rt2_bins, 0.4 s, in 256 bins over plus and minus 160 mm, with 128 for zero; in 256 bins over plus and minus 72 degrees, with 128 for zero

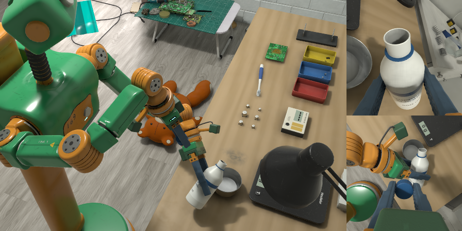R 416 45 250, 28 20 -94, 80 -59 11, 28. L 506 31 85, 62 -57 -54, -5 -72 69, 53. Camera 657 -557 1028, -27 63 -73, 92 39 -1

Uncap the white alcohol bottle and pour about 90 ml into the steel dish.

0 128 128 128 128 128 128 182 129 127 124 125 132 131 103
